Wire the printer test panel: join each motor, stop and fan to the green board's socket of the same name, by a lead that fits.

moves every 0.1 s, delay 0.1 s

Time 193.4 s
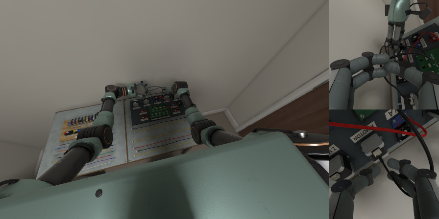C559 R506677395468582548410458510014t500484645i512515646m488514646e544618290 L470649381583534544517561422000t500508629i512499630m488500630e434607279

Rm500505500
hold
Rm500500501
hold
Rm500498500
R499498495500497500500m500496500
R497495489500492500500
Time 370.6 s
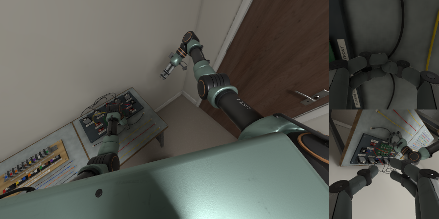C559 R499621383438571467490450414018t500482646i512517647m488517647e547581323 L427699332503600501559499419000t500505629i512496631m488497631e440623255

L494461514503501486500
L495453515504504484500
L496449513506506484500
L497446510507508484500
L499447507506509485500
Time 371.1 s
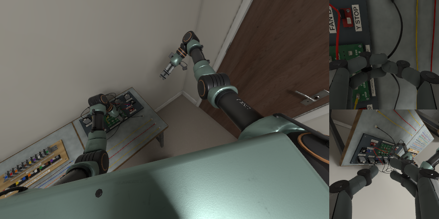C559 R499621383438571467489450414018t500482646i512517647m488517647e548581323 L426677339528596507553491416000t500505629i512496631m488497631e430622257

L501445505507511486500
L503447504507512486500
L506450506508513487500
L510453509508513487500
L515459511508513488500
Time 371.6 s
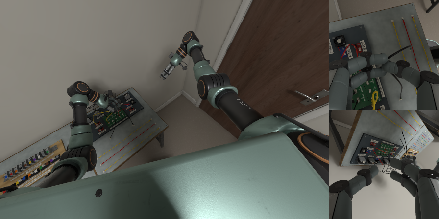C559 R499621383438571467489450414018t500482646i512517647m488517647e548581323 L427650343552585511532493406000t500505629i512496631m488497631e419617260

L518460515509514488500
R502499497 L521463517510513489500
L522464520511513489500
L526465522511512488500
R501498497 L528466523511512488500
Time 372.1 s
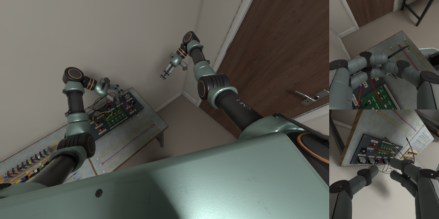C559 R499621382438571467489450414018t500482646i512517647m488517647e548582322 L438630352570571510508505400000t500505629i512497631m488497631e418610270

L531467524512511489500
L533467523512511490500
R501498497 L535465522512511490500
L536464521511510490500
L536463518511510490500
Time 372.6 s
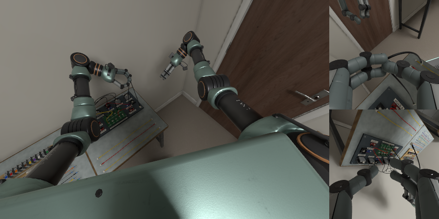C559 R499621382438571467489450414018t500482646i512517647m488517647e548582322 L455613364584554506491526404000t500505629i512497630m488497631e424600283

R501499497 L536464515511510490500
R501499496500501500500 L536463513512510490500
L537462511512510491500
L538461508511510491500
R501498497 L539461505511510491500
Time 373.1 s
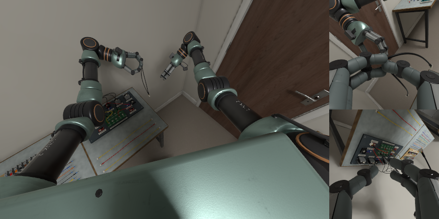C559 R499621382437571467489450414018t500482646i512517647m488517647e548584321 L474594372592538499480546414000t500505629i512497630m488497631e431587294

L538462503511509492500
L535465501510508493500
R500498497 L522477499506506495500
L509490497
hold
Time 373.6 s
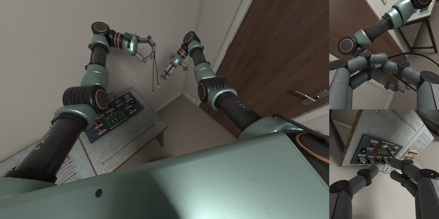C559 R500621381437571467489450414018t500482646i512517647m488517647e548584321 L489578374596528491475561425000t500505629i512497630m488497631e438573300

L498499497
hold
hold
hold
hold
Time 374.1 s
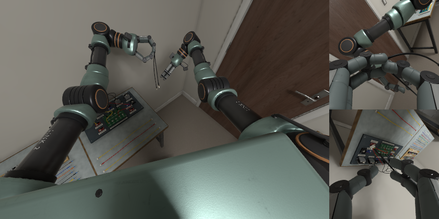C559 R500621381437571467489450414018t500482646i512517647m488517647e548584321 L489578374596527491475561425000t500505629i512497630m488497631e439573300

L500499496
L500499495
hold
hold
L500499497
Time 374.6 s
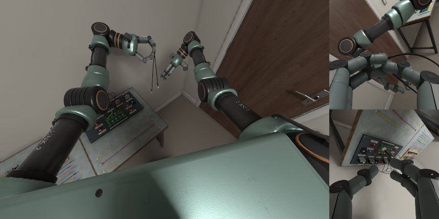C559 R500621381437571467489450414018t500482646i512517647m488517647e548584321 L490578374596528491475561425000t500505629i512497630m488497631e439574300

hold
hold
hold
hold
hold
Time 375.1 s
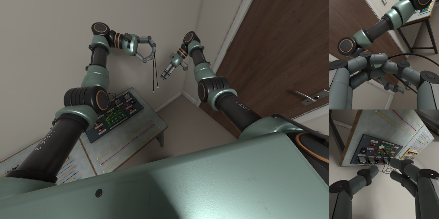C559 R500621381437571467489450414018t500482646i512517647m488517647e548584321 L490578374596527491475561425000t500505629i512497630m488497631e439574300

hold
hold
hold
hold
hold
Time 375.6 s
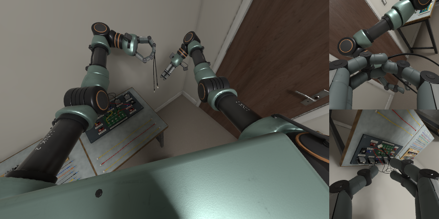C559 R500621381437571467489450414018t500482646i512517647m488517647e548584321 L490578374596527491475561425000t500505629i512497630m488497631e439574300

hold
hold
hold
hold
R492512490502501496500t500499500i500501500m500501500
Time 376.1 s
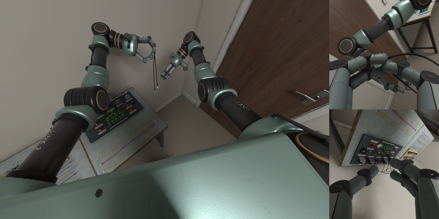C559 R500621381437571467489450414018t500482646i512517647m488517647e548584321 L490578374596527491475561425000t500505629i512497630m488497631e439574300

R485525482503502492500
R480532476504503490500
R480527476505504490500
R481523479504504492500
R482515486503504495500
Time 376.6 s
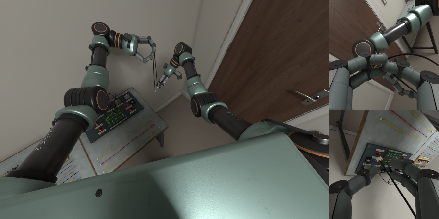C559 R492634373447581475478458412020t500481646i512518647m488518647e543598312 L490578374596527491475561425000t500505629i512497630m488497631e439574300

R484508495
R486504502501501499500
R487501505
R488500505
R492500502
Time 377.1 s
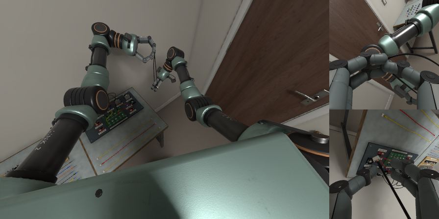C559 R484638373449583478474460412020t500481646i512518647m488518647e537600309 L489578374596527491475561425000t500505629i512497630m488497631e439574300

hold
hold
hold
hold
hold
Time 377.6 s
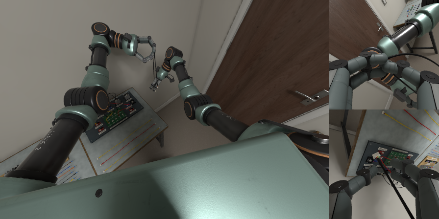C559 R483638373449583478474461412020t500481646i512518647m488518647e536598310 L489578374596527491475561425000t500505629i512497630m488497631e439574300

hold
R501498499
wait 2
R500499498
hold
R501499499
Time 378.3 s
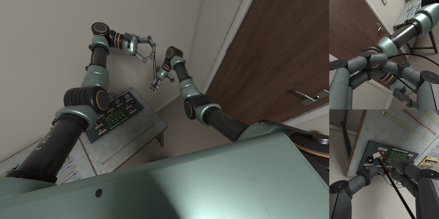C559 R483638373449583478474461412020t500481646i512518647m488518647e536598310 L490578374596527491475561425000t500505629i512497630m488497631e439574300

R503498500
R504497500
R503498499
hold
hold
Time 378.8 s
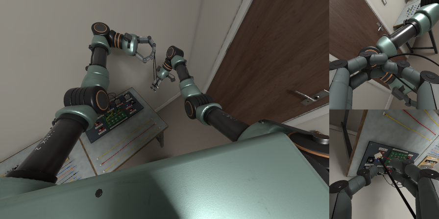C559 R484638374449583478474461412020t500481646i512518647m488518647e536598310 L490578374596527491475561425000t500505629i512497630m488497631e439574300

hold
R500498499
Rt500504500i500495500m500496500
R501498498t500505500i500494500m500495500
Rt500505500m500495500
Rt500505500i500494500m500495500
